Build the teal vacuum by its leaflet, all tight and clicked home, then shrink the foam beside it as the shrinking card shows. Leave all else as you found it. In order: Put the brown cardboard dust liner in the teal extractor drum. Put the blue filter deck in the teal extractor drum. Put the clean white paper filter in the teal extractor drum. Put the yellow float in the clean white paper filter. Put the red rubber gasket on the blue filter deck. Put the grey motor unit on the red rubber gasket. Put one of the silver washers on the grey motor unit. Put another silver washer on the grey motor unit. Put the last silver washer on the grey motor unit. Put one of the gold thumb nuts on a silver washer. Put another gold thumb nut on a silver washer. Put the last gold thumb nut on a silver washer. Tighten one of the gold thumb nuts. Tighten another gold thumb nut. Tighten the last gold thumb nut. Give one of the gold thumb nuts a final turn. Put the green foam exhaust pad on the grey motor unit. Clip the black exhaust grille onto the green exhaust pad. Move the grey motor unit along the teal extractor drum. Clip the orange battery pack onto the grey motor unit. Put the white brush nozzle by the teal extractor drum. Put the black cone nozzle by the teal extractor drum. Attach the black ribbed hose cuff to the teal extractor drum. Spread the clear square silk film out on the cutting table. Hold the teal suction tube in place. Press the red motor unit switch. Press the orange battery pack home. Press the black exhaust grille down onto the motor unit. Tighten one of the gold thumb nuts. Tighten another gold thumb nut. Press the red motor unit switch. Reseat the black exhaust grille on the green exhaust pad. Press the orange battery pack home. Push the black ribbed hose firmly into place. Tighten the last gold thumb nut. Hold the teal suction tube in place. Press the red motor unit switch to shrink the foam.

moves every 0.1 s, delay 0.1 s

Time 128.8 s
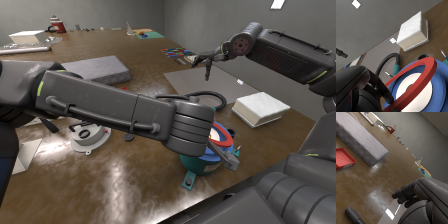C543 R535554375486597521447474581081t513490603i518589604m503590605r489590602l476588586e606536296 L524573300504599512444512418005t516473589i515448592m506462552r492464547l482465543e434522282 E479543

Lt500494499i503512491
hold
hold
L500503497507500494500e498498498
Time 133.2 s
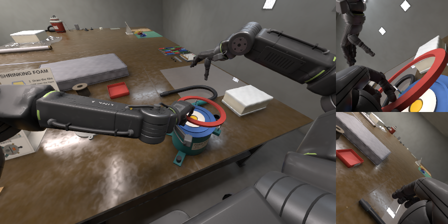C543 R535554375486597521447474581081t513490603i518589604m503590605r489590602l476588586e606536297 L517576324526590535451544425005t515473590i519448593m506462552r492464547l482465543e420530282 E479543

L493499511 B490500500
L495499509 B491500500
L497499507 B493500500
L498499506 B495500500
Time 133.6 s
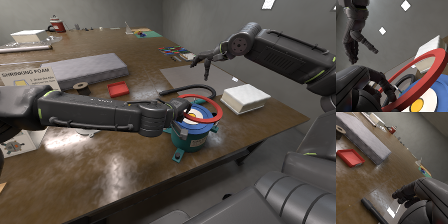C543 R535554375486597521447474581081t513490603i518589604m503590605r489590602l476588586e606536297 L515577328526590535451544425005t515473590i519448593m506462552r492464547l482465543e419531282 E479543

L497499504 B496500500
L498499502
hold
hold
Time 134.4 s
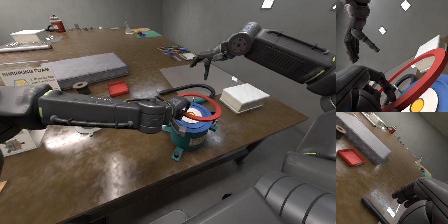C543 R535554375486597521447474581081t513490603i518589604m503590605r489590602l476588586e606536296 L515577329526590535451544425005t515473590i519448593m506462552r492464547l482465543e419531281 E479543

L498514498506489494500
L499519497508487492500
L499520497508487491500
L499520497506491494500e506529507
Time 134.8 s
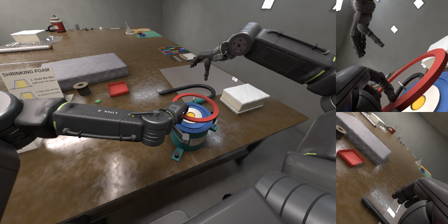C543 R535554375486597521447474581081t513490603i518589604m503590605r489590602l476588586e606536296 L515582329528585545465553423005t516473590i519448593m506462552r492464547l482465543e420542284 E479543

L499519498
L500513498
L500506498
L499502498
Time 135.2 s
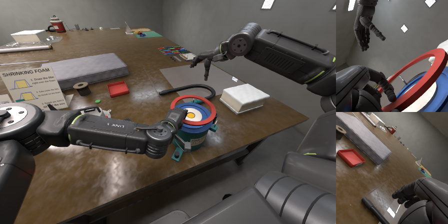C543 R535554375486597521447474581081t513490603i518589604m503590605r489590602l476588586e606536296 L515587329528583549469556423005t516473590i519448593m506462552r492464547l482465543e421547285 E479543

hold
Lt503493499
hold
L500502499
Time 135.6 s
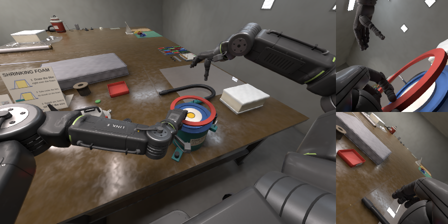C543 R535554375486597521447474581081t513490603i518589604m503590605r489590602l476588586e606536296 L515588329528583549469555423005t516473590i519448593m506462552r492464547l482465543e421548285 E479543

L500507499500500500500
L500511499
L499513498
L499514498
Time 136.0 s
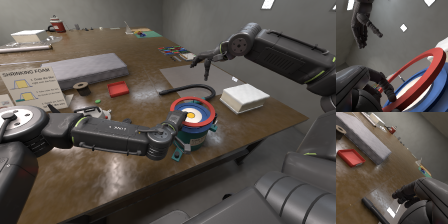C543 R535554375486597521447474581081t513490603i518589604m503590605r489590602l476588586e606536296 L515591330527583548469555422005t516473590i519448593m506462552r492464547l482465543e421549285 E479543

L499514498e503510501
L499513499e503508501
L499511498
L500507498
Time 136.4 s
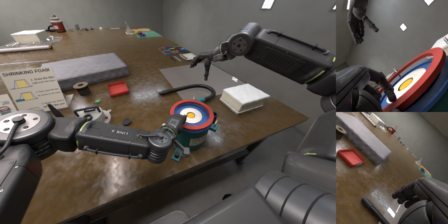C543 R535554375486597521447474581081t513490603i518589604m503590605r489590602l476588586e606536296 L515595330527583548469555422005t516473590i519448593m506462552r492464547l482465543e422553286 E479543

hold
L499501499500500500500
hold
L499499499
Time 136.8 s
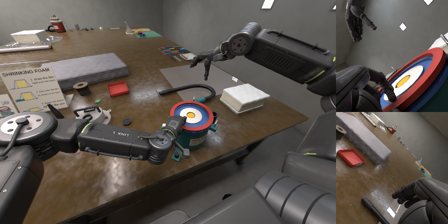C543 R535554375486597521447474581081t513490603i518589604m503590605r489590602l476588586e606536296 L515597329527583548469555422005t516473590i519448593m506462552r492464547l482465543e422554286 E479543

hold
hold
L500500498
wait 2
L500500498
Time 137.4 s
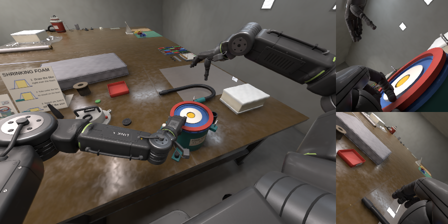C543 R535554375486597521447474581081t513490603i518589604m503590605r489590602l476588586e606536296 L515597329527583548469555422005t516473590i519448593m506462552r492464547l482465543e422554286 E479543

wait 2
Lt501495499i498510493
Lt500498500i499503498
Lt500501500i501499500
Lt501501500i502499500
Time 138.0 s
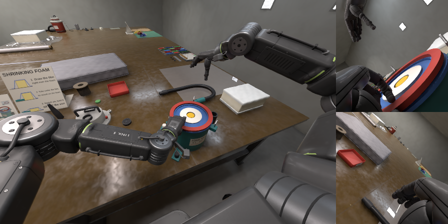C543 R535554375486597521447474581081t513490603i518589604m503590605r489590602l476588586e606536296 L515597329527583548469555422006t515473590i516448593m506462552r492464547l482465543e422554286 E479543

Lt501503501i501498500
Lt500503501i501497500
Lt499506501i500493499m500501502r500500501l500500501
Lt498510501i498490499m500501506r500501503l500501503
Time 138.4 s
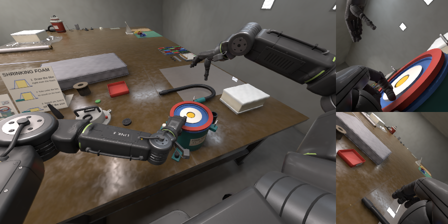C543 R535554375486597521447474581081t513490603i518589604m503590605r489590602l476588586e606536297 L515597329527583548469555422010t516476590i519445593m506462552r492464547l482465543e422554286 E479543

Lt498510501i496492499m500502506r500502506
Lt499505500m500501506r500500504l501501504
Lt499501499m500500505r500500502l500500503
Li498500500r500500502
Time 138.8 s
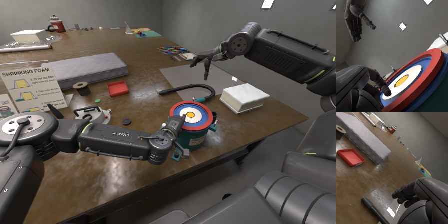C543 R535554375486597521447474581081t513490603i518589604m503590605r489590602l476588586e606536296 L515597329527583548469555422023t514485591i515436592m506464559r492465552l482467547e422554286 E479543

hold
Ll500500501
Lr500501502l501501502
hold
Lr500500502
hold
L499498498
L499493497
